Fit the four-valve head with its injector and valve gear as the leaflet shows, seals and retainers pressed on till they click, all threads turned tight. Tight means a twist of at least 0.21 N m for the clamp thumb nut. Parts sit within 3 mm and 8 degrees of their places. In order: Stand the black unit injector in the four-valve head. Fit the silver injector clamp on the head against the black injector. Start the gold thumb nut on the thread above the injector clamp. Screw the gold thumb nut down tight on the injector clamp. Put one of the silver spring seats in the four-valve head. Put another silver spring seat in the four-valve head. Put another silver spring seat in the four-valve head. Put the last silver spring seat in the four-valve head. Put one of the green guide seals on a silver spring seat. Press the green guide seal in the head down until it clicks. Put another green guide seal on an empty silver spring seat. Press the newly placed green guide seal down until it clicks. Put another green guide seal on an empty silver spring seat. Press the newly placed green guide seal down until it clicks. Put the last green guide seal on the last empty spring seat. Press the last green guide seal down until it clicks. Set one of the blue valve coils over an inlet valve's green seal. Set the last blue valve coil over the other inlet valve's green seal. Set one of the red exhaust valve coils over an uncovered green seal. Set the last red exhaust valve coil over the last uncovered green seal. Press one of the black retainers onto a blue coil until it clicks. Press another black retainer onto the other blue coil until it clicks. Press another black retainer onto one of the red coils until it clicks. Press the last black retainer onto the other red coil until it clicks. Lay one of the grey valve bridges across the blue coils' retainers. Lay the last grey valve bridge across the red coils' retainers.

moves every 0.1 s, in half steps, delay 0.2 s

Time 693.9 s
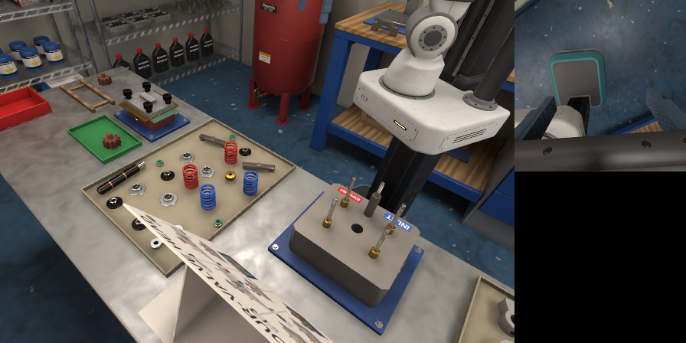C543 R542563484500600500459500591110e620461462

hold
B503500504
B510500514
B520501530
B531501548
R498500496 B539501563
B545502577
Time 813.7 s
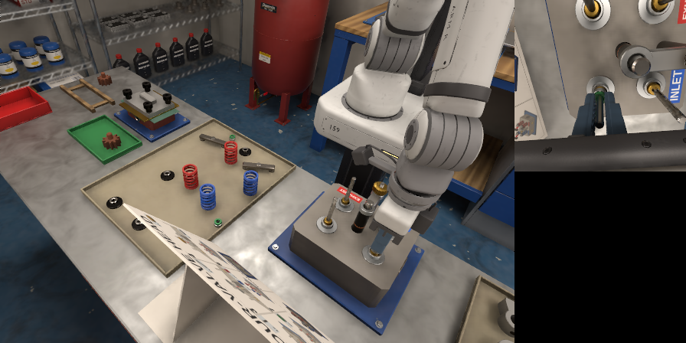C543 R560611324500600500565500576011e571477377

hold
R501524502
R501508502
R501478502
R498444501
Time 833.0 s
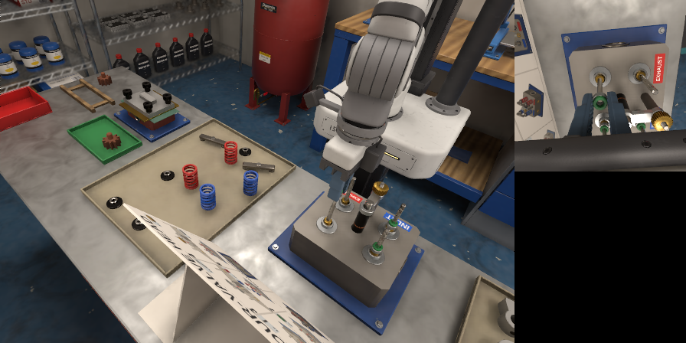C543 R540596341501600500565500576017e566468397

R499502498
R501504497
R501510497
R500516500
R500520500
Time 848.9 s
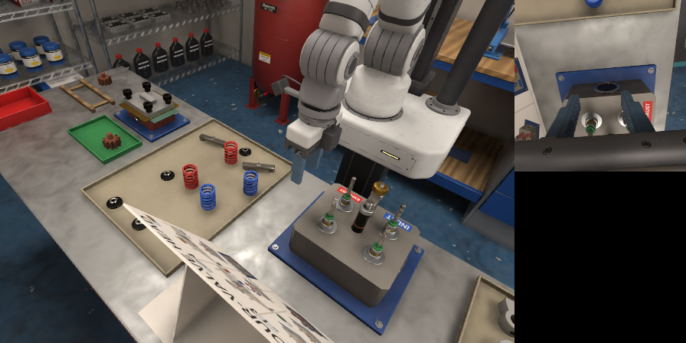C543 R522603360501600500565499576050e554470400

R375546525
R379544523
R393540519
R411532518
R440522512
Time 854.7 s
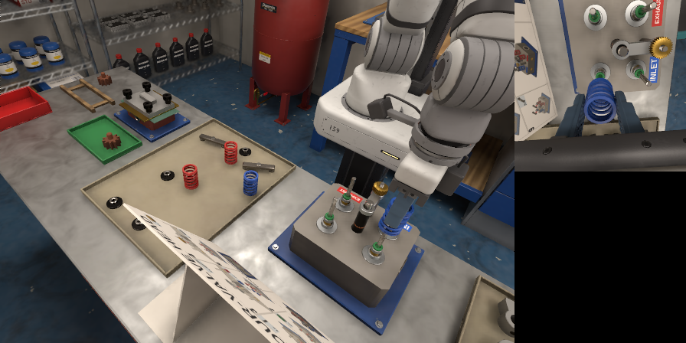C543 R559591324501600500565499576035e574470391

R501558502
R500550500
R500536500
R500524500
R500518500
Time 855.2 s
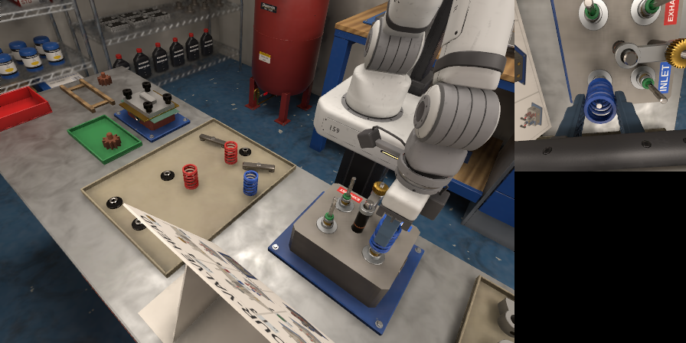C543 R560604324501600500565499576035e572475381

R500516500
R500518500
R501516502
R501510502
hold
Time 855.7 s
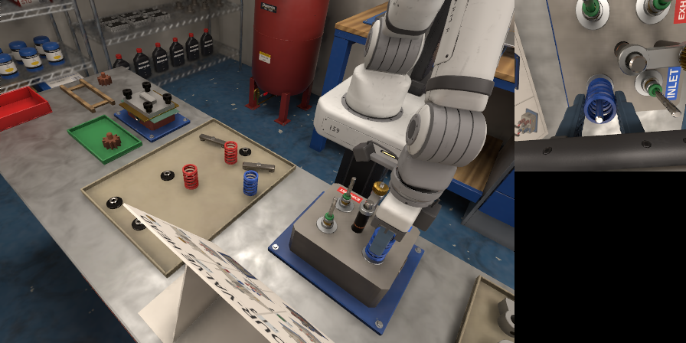C543 R560610324501600500565500576035e571477378

hold
R500502500
R500500500499500498511
hold
R500500500500500500500
hold
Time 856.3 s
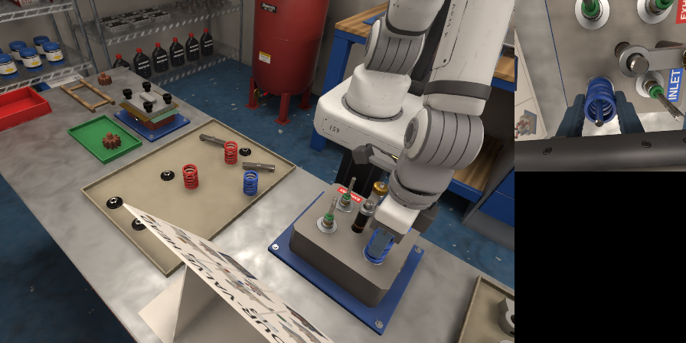C543 R560610324501600500565499576035e571477378

hold
hold
R501486502
R501472502
R500448500
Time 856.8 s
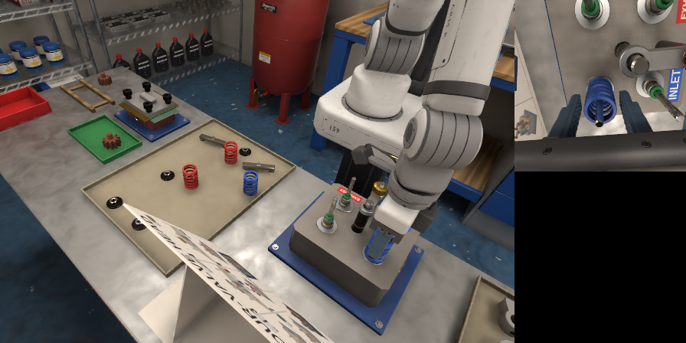C543 R560609324501600500565499576046e571476379

R496432502500500500504
R487432510
R475448527
R451476548
R430500569
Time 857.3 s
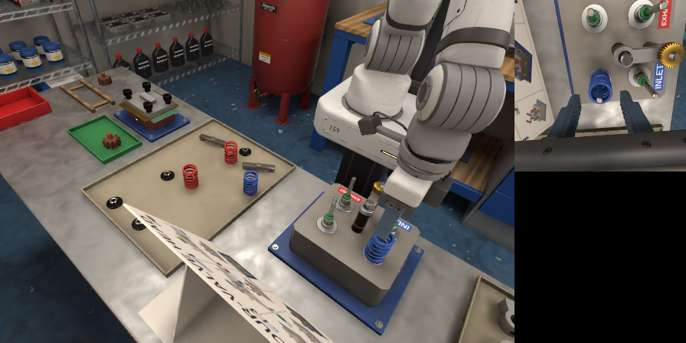C543 R557594327501600500565500576050e572470390

R415512584
R409516591
R408516594
R408516594
R406514593
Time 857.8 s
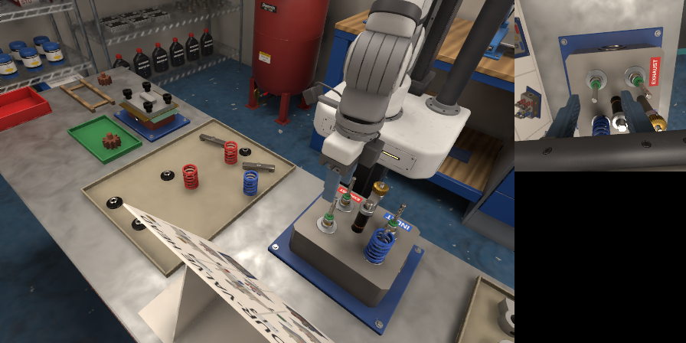C543 R536596348502600499565499576050e565467400

R406514593
R406518594
R409522591
R422540576
R440558557
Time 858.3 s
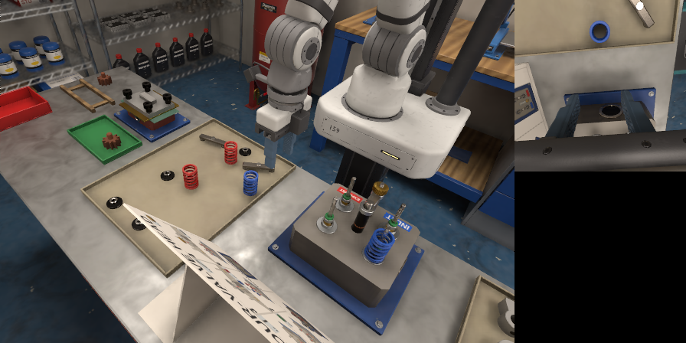C543 R511601372502600499565499576050e554468407

R465572533
R483572516
R496556506
R501536502501500502500
R500518500
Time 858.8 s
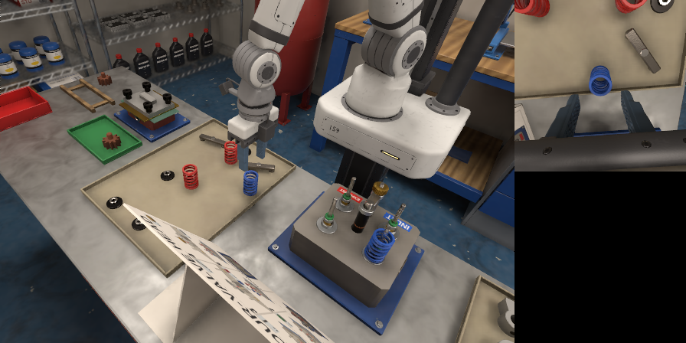C543 R503617380502600500565499576050e538476403

hold
hold
hold
R500510500
R500524500
R500540500
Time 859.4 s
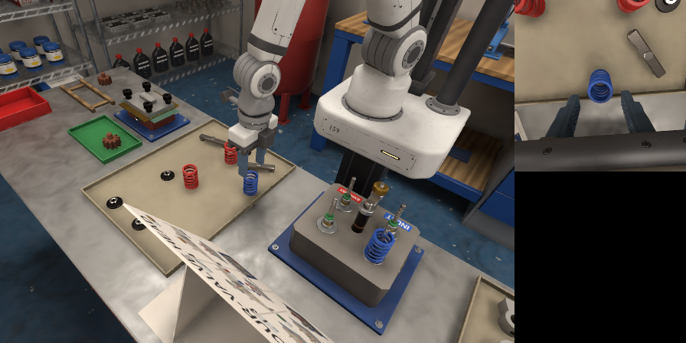C543 R502620380501600500565500576050e536478402

R500548500
R503542501
R501528502
R501514502
hold
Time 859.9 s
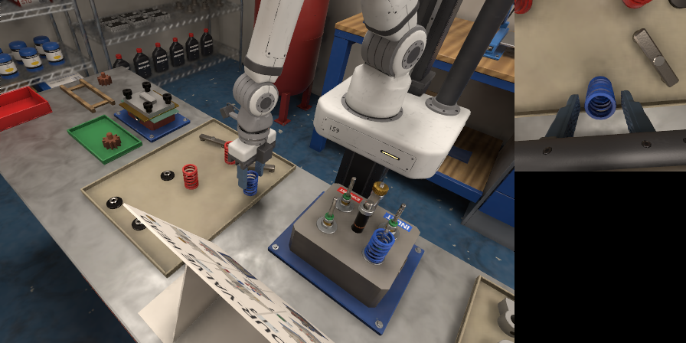C543 R503630380501600500565499576050e528484397

hold
hold
R500500500501500502460
R500500500500500500460
R500500500500500500460
R500498500500500500461
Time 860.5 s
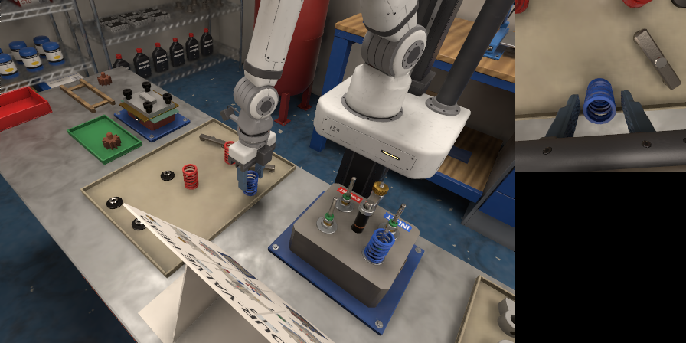C543 R503631381500600500565500576043e528485397

hold
hold
R500494500
R500482500
R502460499
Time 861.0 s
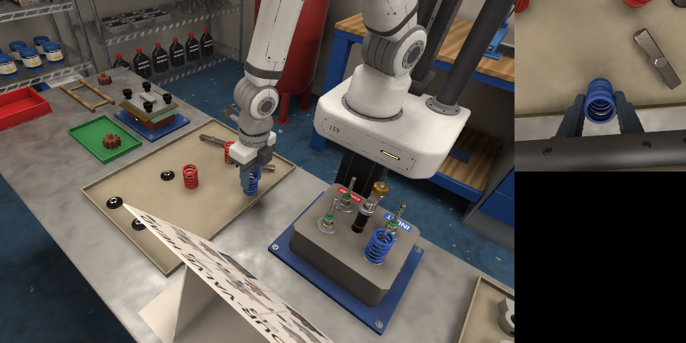C543 R503631381501600500565500576035e528484397

R507436497
R524418485
R547408468
R568406456
R581408451
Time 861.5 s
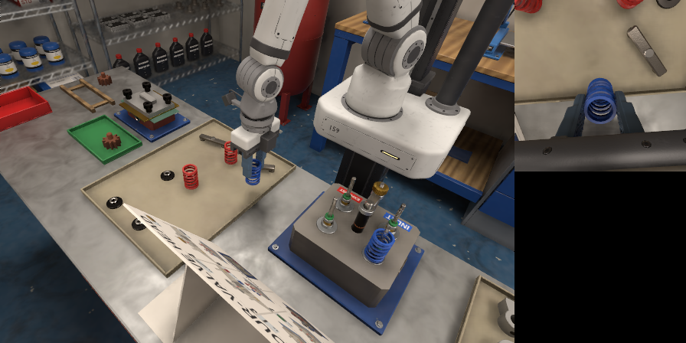C543 R506616378500600500565500576035e544473403

R586410446
R587412446
R590420442
R598432439
R606452433
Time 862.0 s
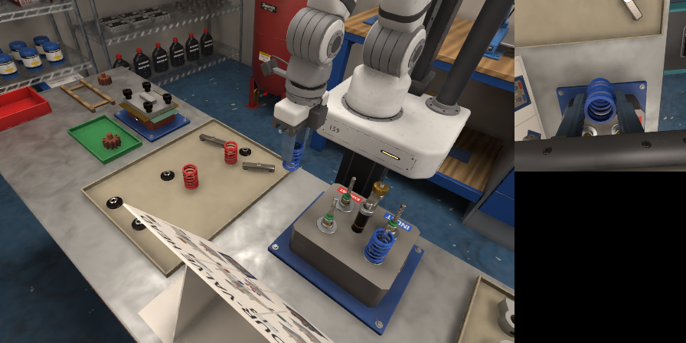C543 R528592365500600500565500576035e569464413

R611472429
R612488428
R612502428498500496500
R600510435
R581516446
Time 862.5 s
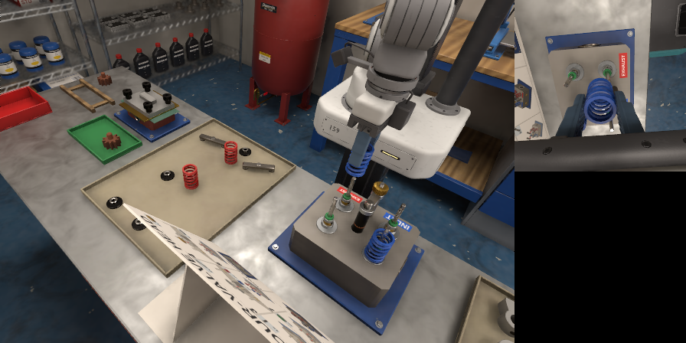C543 R556583348500600501565500576035e577463412

R556520464
R529522481
R510518493
hold
R500502500
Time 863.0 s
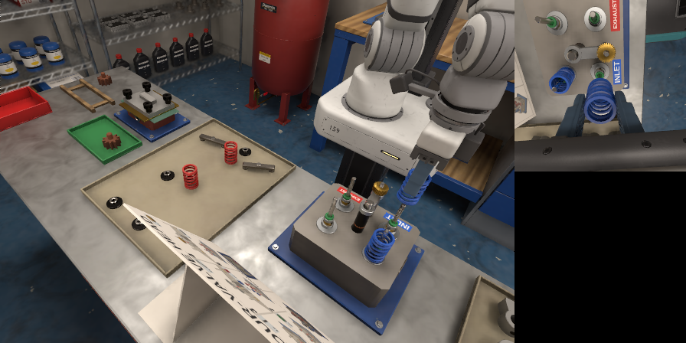C543 R571587338501600500565499576035e579465404

hold
hold
R500502500
R500506500
R498516501
R498526501
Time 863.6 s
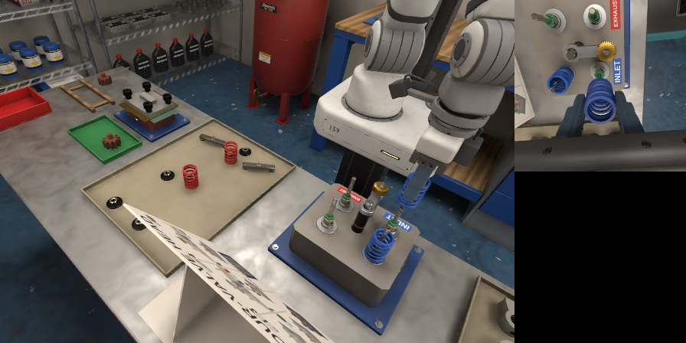C543 R571589338501600500565499576035e579465403

R500544500
R502558499
R500558500
R500550500
R500536500
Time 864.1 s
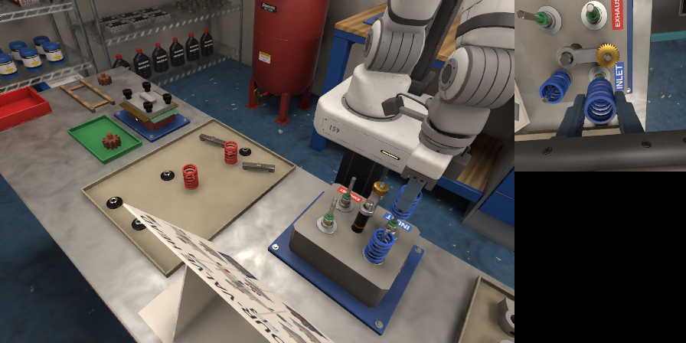C543 R571599338501600500565499576035e578468394

R500524500
R500518500
R501516502
R500516500
R500516500
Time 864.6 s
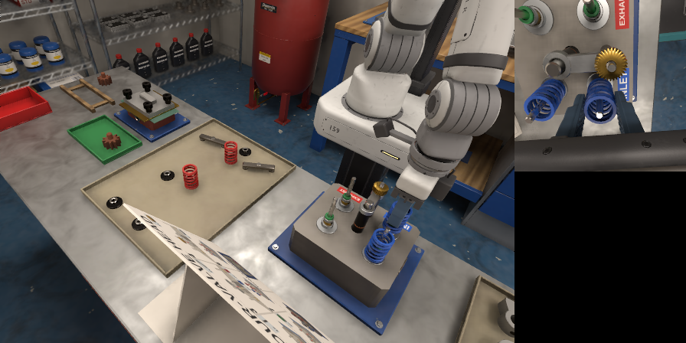C543 R571608338501600500565499576035e577471387

R500512500
hold
hold
R500500500500500500500
R500500500500500500511
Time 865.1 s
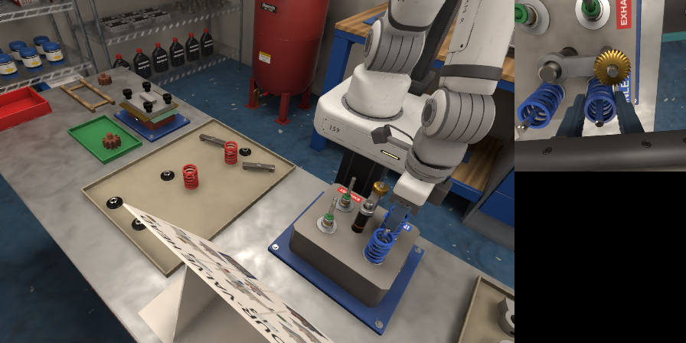C543 R571610338501600500565500576035e577472385

hold
hold
hold
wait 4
R501488502
R501474502
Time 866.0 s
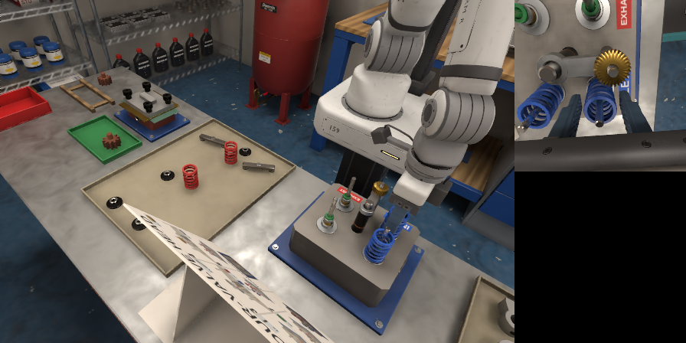C543 R571610338501600500565499576046e577472385

R500452500
R498432501
R495414504
R488410512500500500504
R470436526
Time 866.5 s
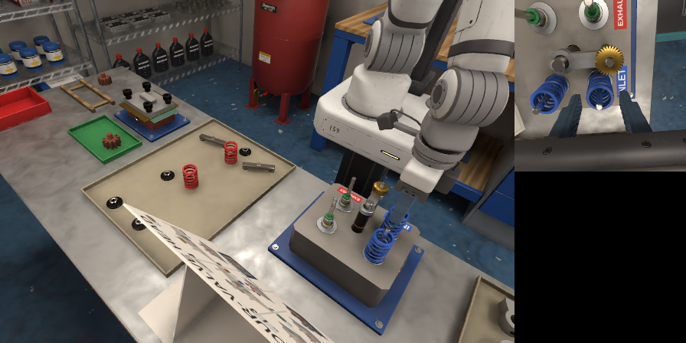C543 R571598338501600500565500576046e578466398

R449472543
R428506560
R414528573
R409538580
R407542581501500502500
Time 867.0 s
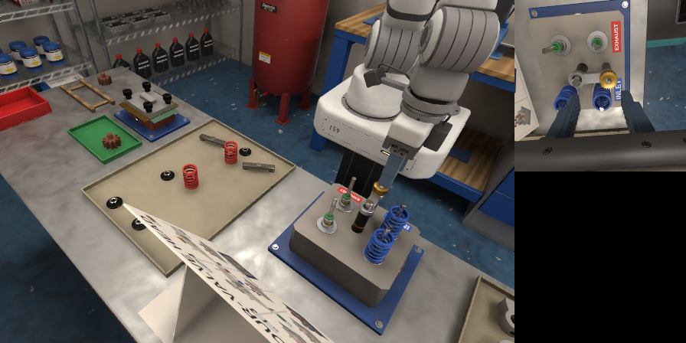C543 R559589349501600500565499576050e576463411

R409542580
R409540580
R407540581
R407542581
R407542581
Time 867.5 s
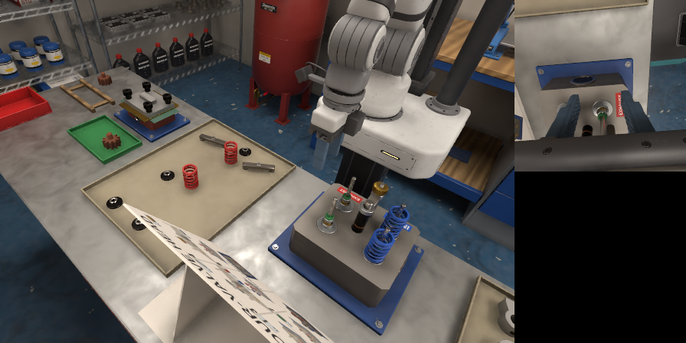C543 R535599370501600499565500576050e565465411

R409540580
R407540581
R407542581
R409542580
R412540577
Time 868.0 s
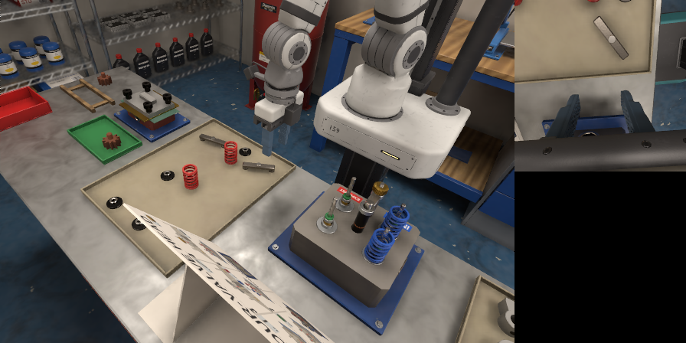C543 R511610390501600499565500576050e545470412

R425534567
R439528554
R457518537
R473512523
R487506510
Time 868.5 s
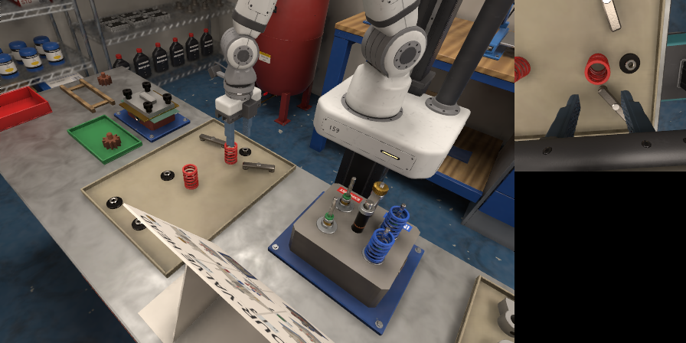C543 R491619407501600499565500576050e530477418

R497502503503500501500
hold
hold
R500512500
R499524498
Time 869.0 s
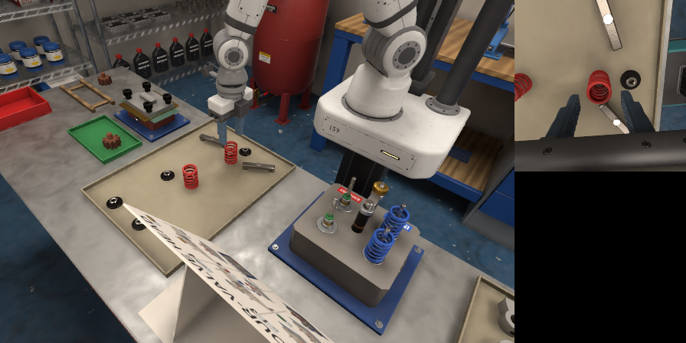C543 R489620409501600500565499576050e528478418

R499538498
R501546497
R502540499
R500528500
R500514500
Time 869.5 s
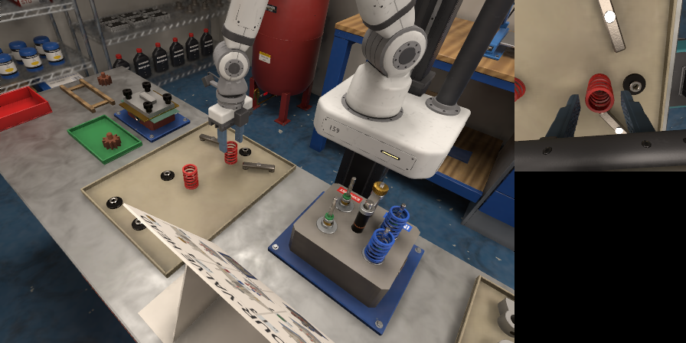C543 R489628409501600500565499576050e521484416

hold
R500500500
hold
R501500502500500500460
R500500500500500500460
R500500500500500500460
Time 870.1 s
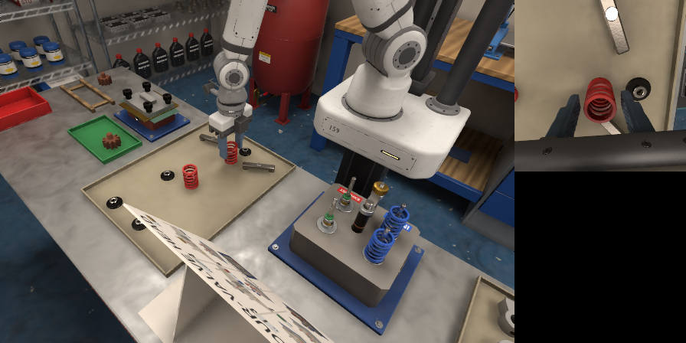C543 R489631409500600500565499576050e519485416

R500500500500500500460
R500500500500500500465
hold
R500498500
R500486500
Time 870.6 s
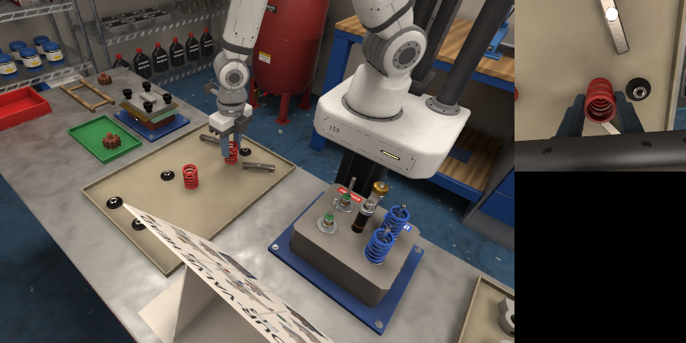C543 R489631409500600500565499576035e519485416

R502472499
R505450496
R511432486
R531430458
R553438428
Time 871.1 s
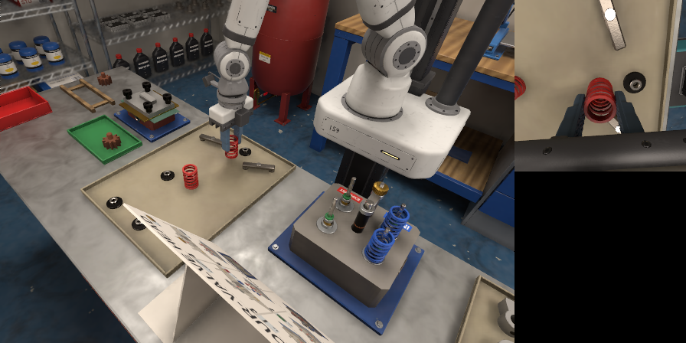C543 R490621408500600500565500576035e528479417

R567444409
R572448402
R576450400
R577452398
R576452396
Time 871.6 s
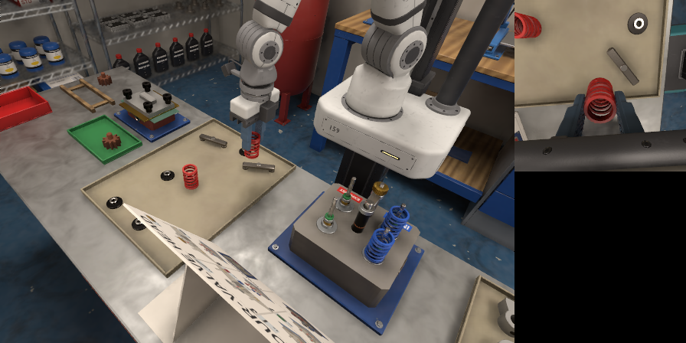C543 R507606385500600501565499576035e549469410

R576450396
R577450398
R575450399
R573452399
R571456403
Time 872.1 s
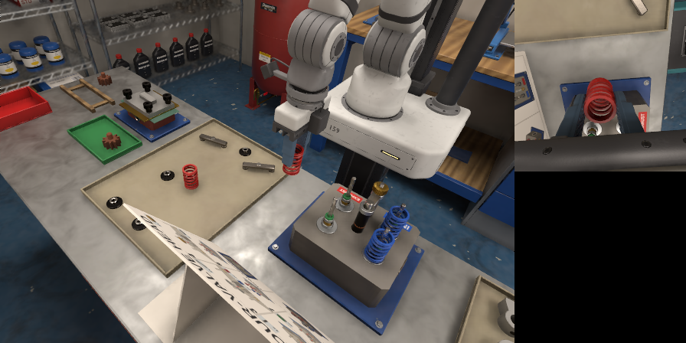C543 R529592356500600501565499576035e564466407

R559468421
R544482441
R524500465
R511512484
R502510495
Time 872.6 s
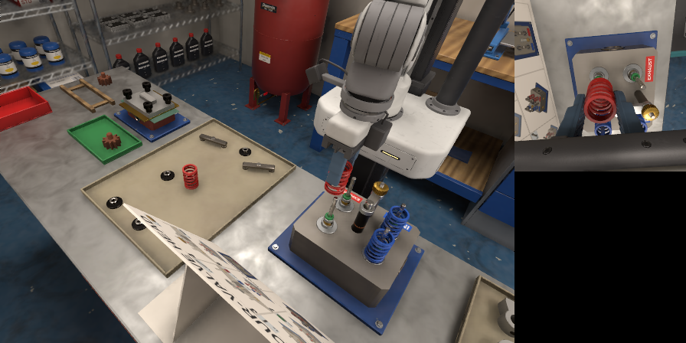C543 R540587341500600501565499576035e569466403

hold
hold
R501502497
R501504497
R501514497
R500526500
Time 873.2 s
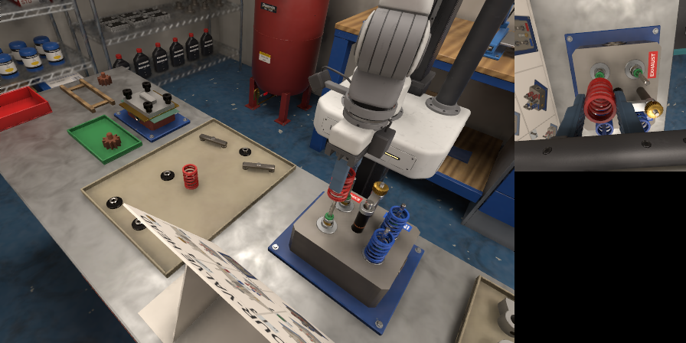C543 R541589340500600501565499576035e569466401

R501544502
R501558502
R500560500
R500550500
R500534500
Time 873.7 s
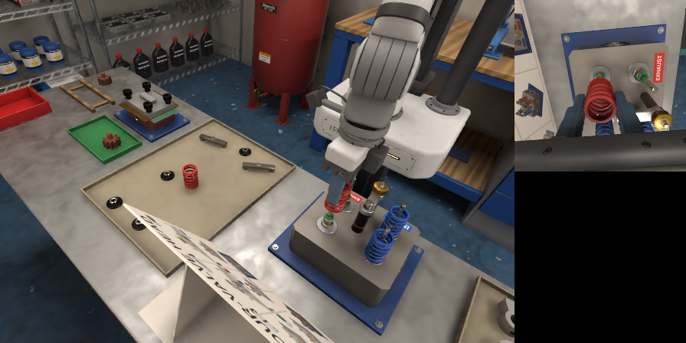C543 R541599340500600501565499576035e565470393

R501522502498500501500
R501518502
R501518502
R500518500
R500516500
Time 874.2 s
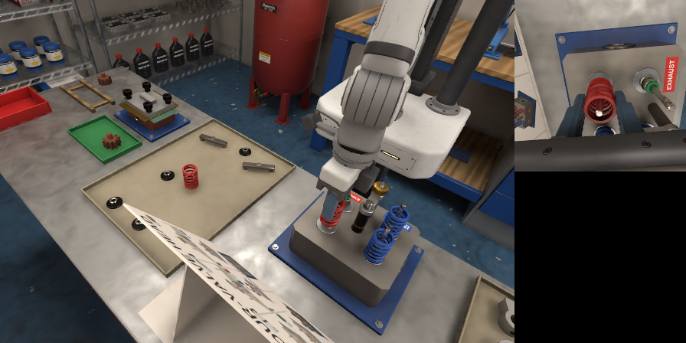C543 R541607340500600500565500576035e563473388

R500510500
hold
hold
R500500500
R500500500500500500511
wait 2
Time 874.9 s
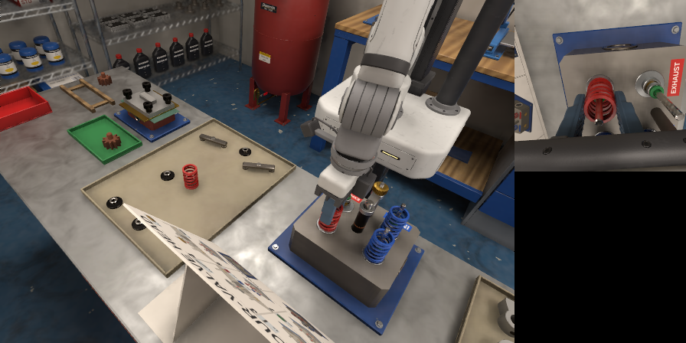C543 R541610340500600500565500576035e562474386

hold
hold
hold
R500488500
R500474500
R500450500
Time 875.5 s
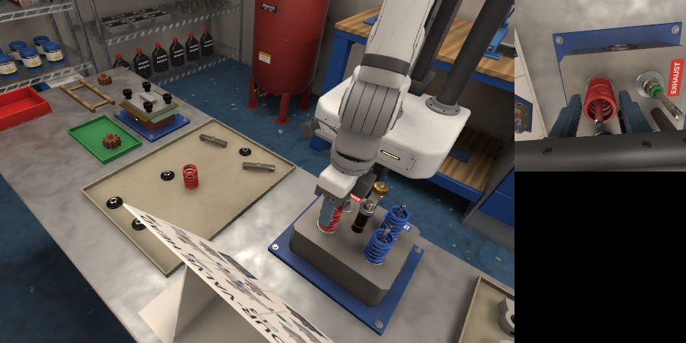C543 R541610340500600500565500576046e562473387

R498434501500500500504
R492434506
R478448514
R452480526
R428512541
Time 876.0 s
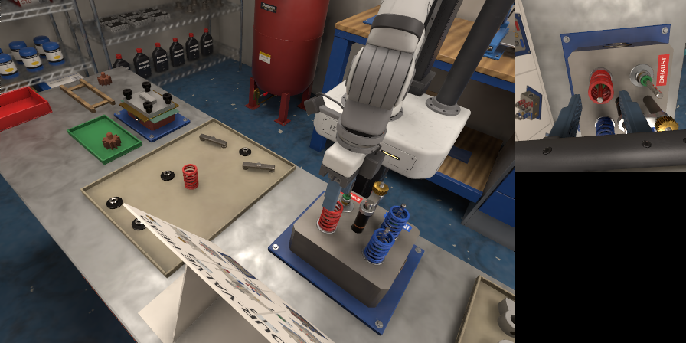C543 R540596341500600500565500576049e566468398

R410532553
R399536558
R396538562
R394538563
R394538563
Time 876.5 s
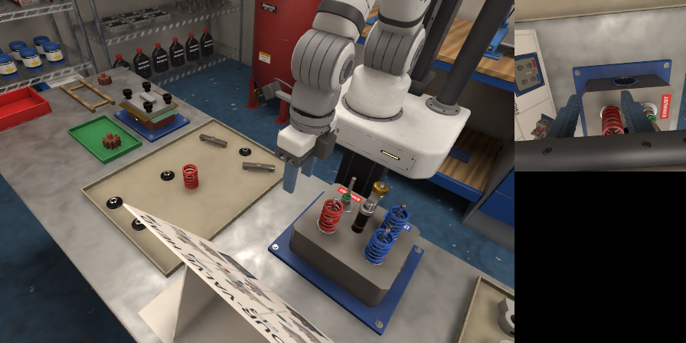C543 R518600353501600500565500576050e554471398

R392538563
R392538563
R394540563
R396538562
R399536558
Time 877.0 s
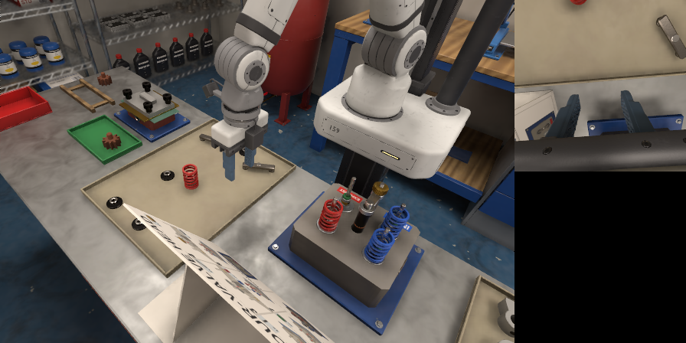C543 R490610369501600500565500576050e534479401

R411532551
R428526541
R451518528
R471510518
R488504508
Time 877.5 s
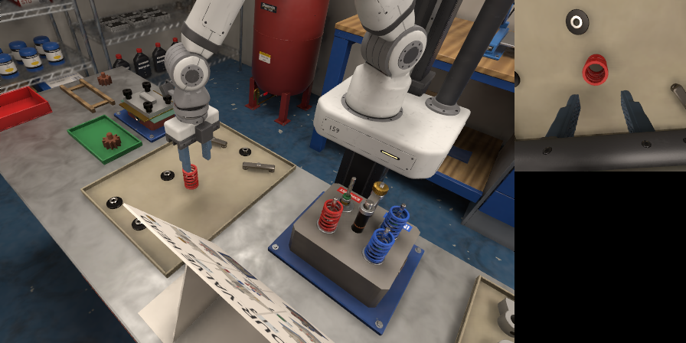C543 R468619382501600500565500576050e520488405

R496500502
R500500500
hold
R500502500
R500510500
R500522500
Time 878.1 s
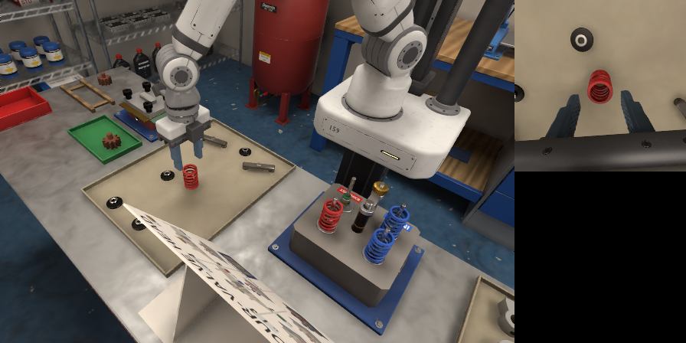C543 R465620384500600500565500576050e518489405

R502538499
R502546499
R500540500
R500528500
R500514500
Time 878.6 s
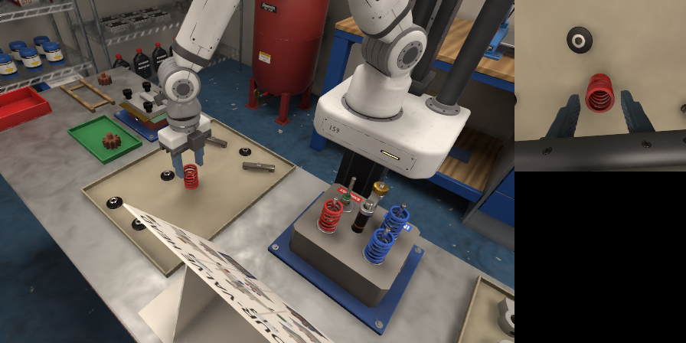C543 R465629384500600500565500576050e514494403

hold
R500500500
hold
R500500500500500500460
R500500500500500500460
R500500500500500500460
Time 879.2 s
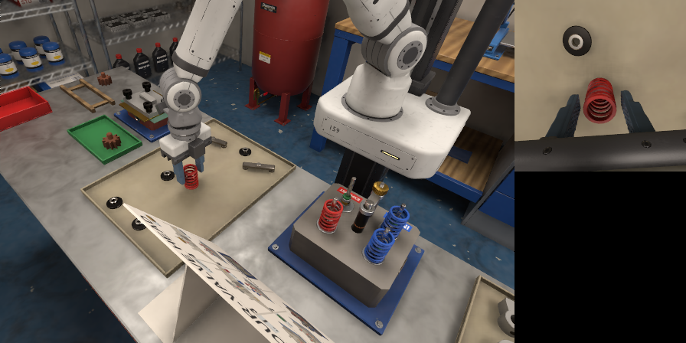C543 R465631384500600500565500576049e513495403

R500498500500500500460
hold
hold
hold
R500488500
R500474500
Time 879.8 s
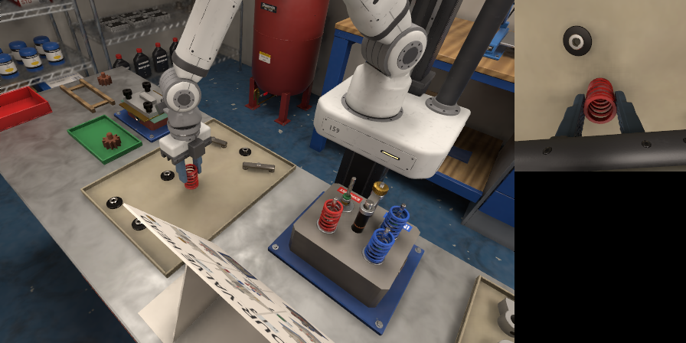C543 R465631384500600500565500576035e513495403

R504454500
R515438495
R542434486
R572440475
R595446467
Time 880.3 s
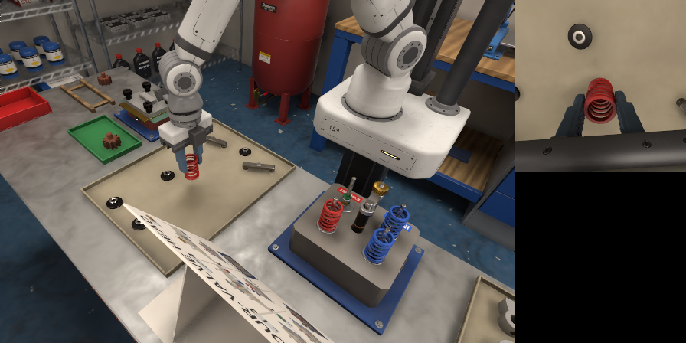C543 R469619382500600500565500576035e521487405

R608452463
R614454460
R614456460
R614456460
R614456460
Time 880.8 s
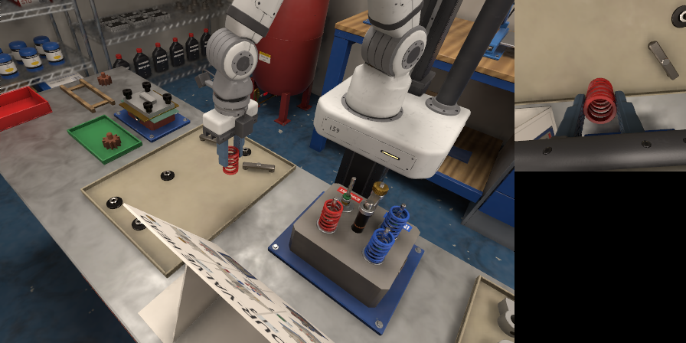C543 R497606373500600500565500576035e543473404

R615454459
R615454459
R615456459
R614456460
R610458462
